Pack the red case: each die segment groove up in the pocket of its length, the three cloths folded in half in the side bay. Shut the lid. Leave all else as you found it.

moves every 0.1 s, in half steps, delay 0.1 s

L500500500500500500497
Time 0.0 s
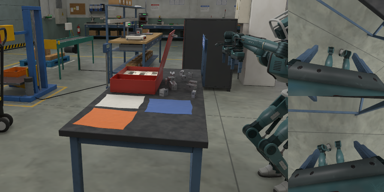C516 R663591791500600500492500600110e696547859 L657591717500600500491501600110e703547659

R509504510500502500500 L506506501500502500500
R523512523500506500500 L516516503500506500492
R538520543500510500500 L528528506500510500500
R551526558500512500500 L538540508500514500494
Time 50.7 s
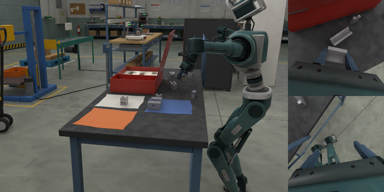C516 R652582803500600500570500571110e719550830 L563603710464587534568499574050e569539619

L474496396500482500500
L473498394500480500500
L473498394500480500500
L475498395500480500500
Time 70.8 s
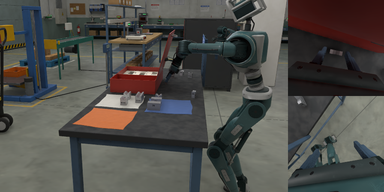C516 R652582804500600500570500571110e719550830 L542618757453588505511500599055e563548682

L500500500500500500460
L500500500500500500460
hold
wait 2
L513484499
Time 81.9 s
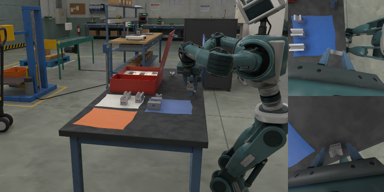C516 R578619672500600500543500590065e624539726 L560585597520588543591500459035e568541501

R500500500500500500460
R500500500500500500460
R500500500500500500460
R500500500500500500464
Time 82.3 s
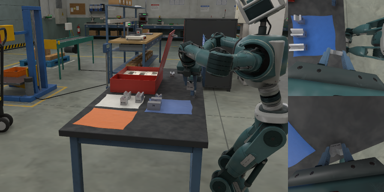C516 R578619672500600500543500590036e624539726 L560585597520588543591500459035e568541501

hold
hold
R500478500
R502454501
R505430502500498500500
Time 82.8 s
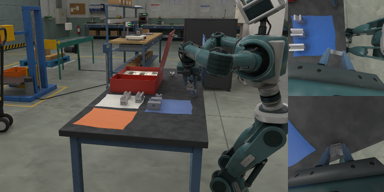C516 R578616672500600500543500590036e625538726 L560585597520588543591500459035e568541501

R513420506498492499500e525458507
R518434508498480499500
R523456512500470500500
R527472514501466498500
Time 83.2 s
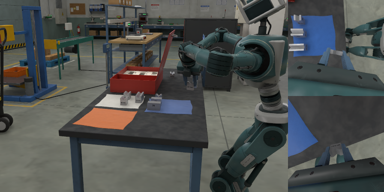C516 R581602673500600500533500594036e630531728 L560585597520588543591500459035e568541501

R530474516501464498500
R532474516500464500500
R532474516500464500500
R532474516498464499500
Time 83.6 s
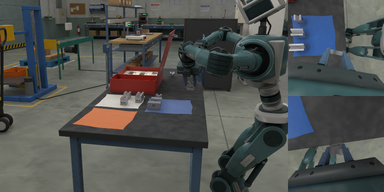C516 R588597677500600500507500600036e637529732 L560585597520588543591500459035e568541501

R532474516498466499500
R532474516500466500500
R532474516500464500500e538492508
R532474516501464498500
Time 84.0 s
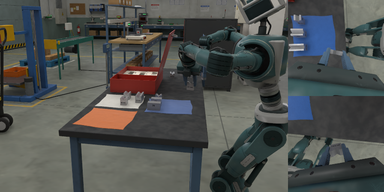C516 R595591681500600500481500598036e646529735 L560585597520588543591500459035e568541501

R530476516501466498500
R525480513500472500500
R517486510500480500500
R509492504
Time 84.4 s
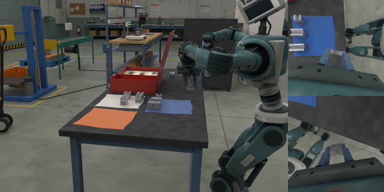C516 R600587684500600500459500591036e654529737 L560585597520588543591500459035e568540501

R502496501500498500500
hold
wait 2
B499502500
B498505500
